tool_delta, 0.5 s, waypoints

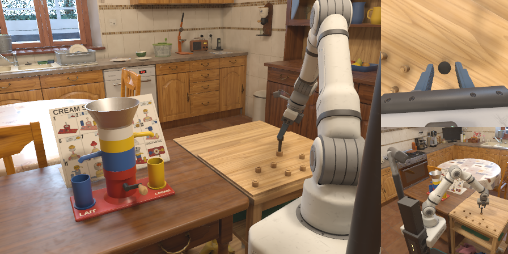R 367 474 1220, -30 94 16, 47 0 88, 41. Base. Camera 582, -1 33 94, 100 3 0

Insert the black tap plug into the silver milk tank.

R496500512500498500500 B501500500
